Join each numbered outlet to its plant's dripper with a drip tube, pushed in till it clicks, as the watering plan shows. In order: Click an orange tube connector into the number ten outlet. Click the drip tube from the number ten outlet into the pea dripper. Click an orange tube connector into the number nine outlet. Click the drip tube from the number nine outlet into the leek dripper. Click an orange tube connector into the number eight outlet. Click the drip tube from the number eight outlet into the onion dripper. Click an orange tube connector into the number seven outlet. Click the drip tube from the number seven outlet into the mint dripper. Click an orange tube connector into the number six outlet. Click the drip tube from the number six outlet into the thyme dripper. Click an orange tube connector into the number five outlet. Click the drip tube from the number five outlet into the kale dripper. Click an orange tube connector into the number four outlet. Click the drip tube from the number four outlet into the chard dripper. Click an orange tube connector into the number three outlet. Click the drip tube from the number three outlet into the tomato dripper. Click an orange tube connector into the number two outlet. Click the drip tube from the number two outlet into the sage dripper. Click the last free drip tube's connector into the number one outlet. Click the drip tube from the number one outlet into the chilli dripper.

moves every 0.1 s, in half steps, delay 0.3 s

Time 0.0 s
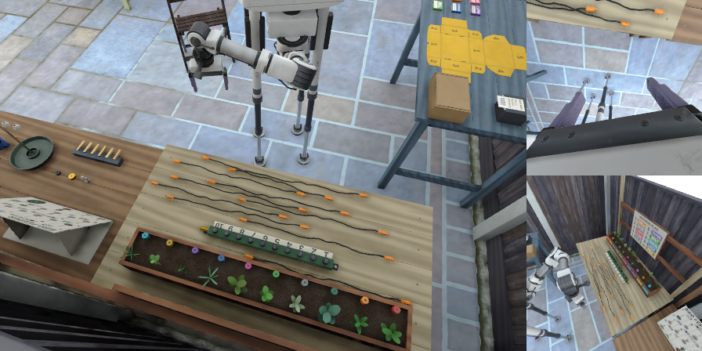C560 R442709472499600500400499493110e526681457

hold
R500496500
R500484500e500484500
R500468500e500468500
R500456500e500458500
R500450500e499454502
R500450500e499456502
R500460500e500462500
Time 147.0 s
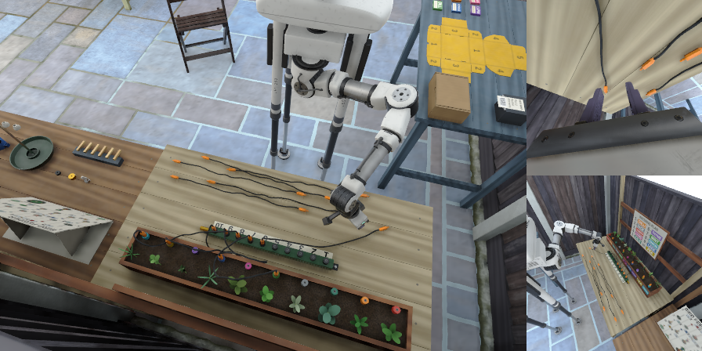C560 R581759352543590507450518584040e603677419

R572522494521516475500
R551538495521516477500
R532544496519514479500
R513542498514510485500e478528469
R504532499507506490500
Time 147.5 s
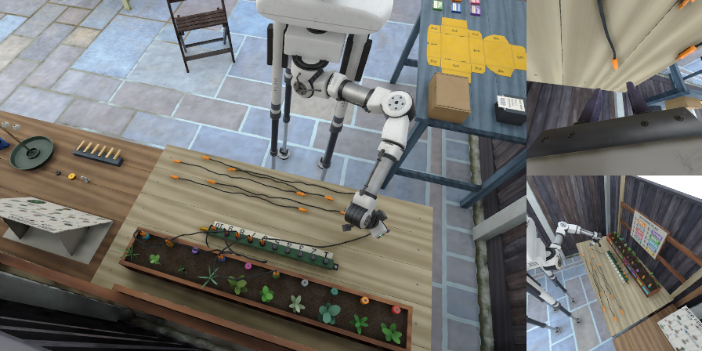C560 R605763350564575517466508594043e600679414

R500516500504504495500
hold
hold
R498500501
R501504504500498500485
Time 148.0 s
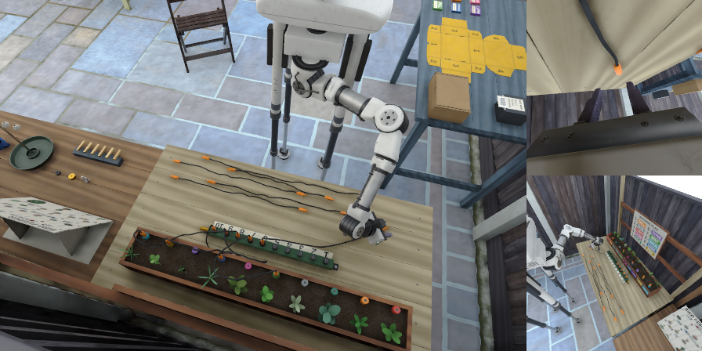C560 R609772350574564520474500596043e596686408

R502514513
R504526519500496500479
R503532518
R501532512
R501528504
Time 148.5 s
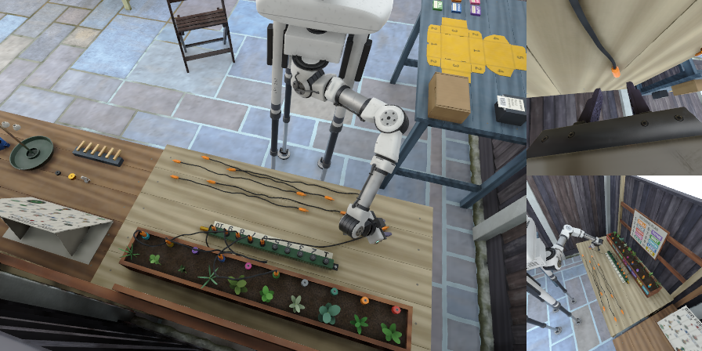C560 R609774352574564521473500596043e596687408

R500520500
R500510500
hold
R500500500500500500478
hold
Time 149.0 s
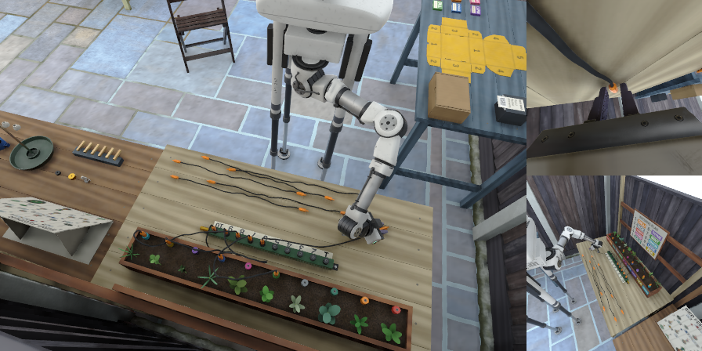C560 R610781354574564522472500596022e597692408

hold
hold
hold
hold
hold
hold
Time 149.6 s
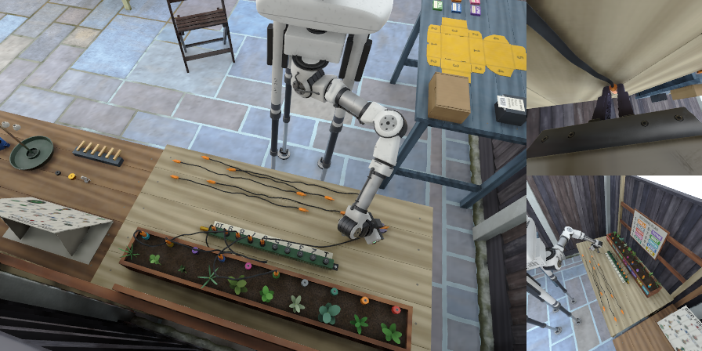C560 R610781354574564522472500596012e597692408

R500476500496498505500
R497450500493494508500e511458519
R483430500488490511500e512442526
R462424503485490516500
R436432507483488520500
R414448508483486520500
R400460509481486519500e499474508
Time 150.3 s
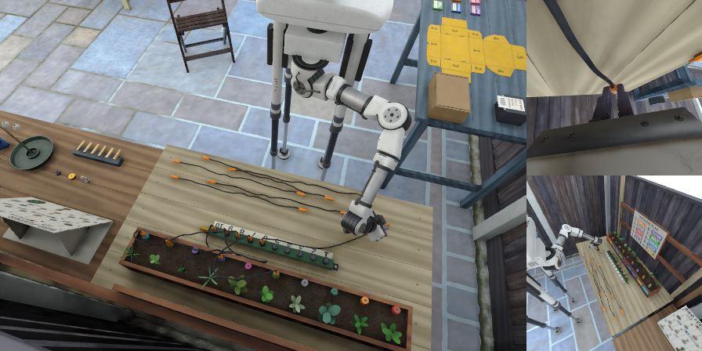C560 R608772354569569521468504595012e599684411

R394468508481486519500e496478505
R393468509483488520500e494482502
R393470509483488520500e493484500
R394470508481486521500e494488499
R394470508481486521500e492490496
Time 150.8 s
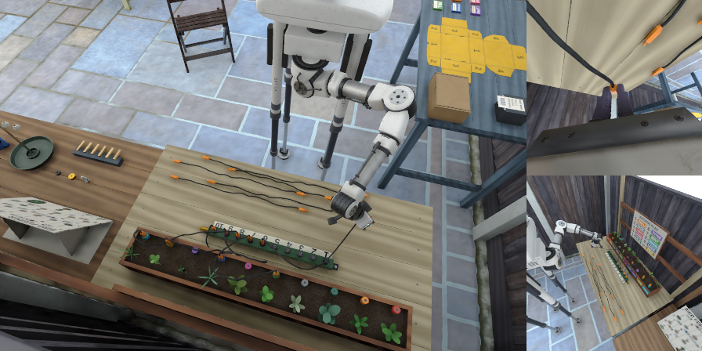C560 R585758356554583514456514589012e600675416

R393470509483488520500e497510492
R392472508483488520500e499528486
R392474508481486521500
R392474508480486520500
R392478508481488519500e475498476
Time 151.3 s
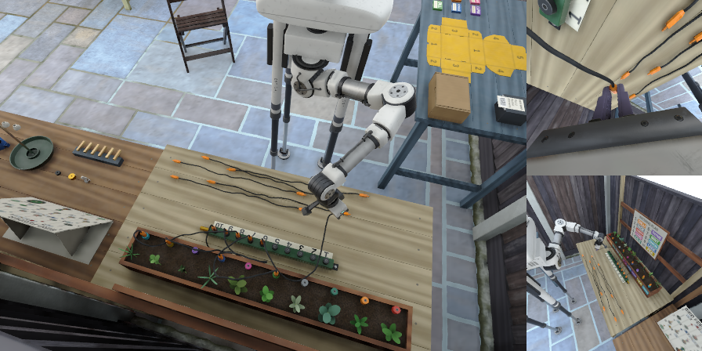C560 R556750358536593504443519580012e599673415

R392480508483488520500e468496474
R392480508481488521500e468498474
R390482509480488520500e464498472
R390484509481488519500e459498468
R389486507483488520500e454496467
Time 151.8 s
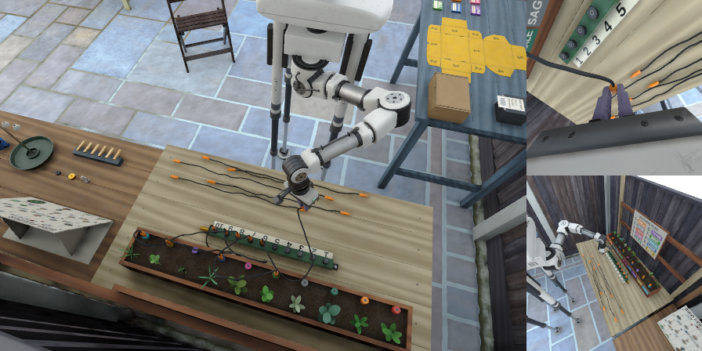C560 R526743360519598490430521568012e594675409

R390488506481488521500
R392490508481488521500
R390492509480488520500e437500465
R389492507481488519500e428496466
R389492507481488519500e425496468
